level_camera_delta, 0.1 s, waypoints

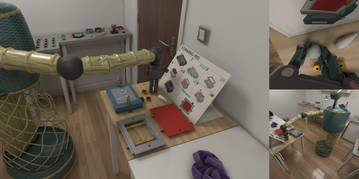R 120 681 1044, 0 100 0, -17 0 -99, 40. Base. Camera 706, 0 55 83, 100 0 0

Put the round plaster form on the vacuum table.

R485479496500499500490
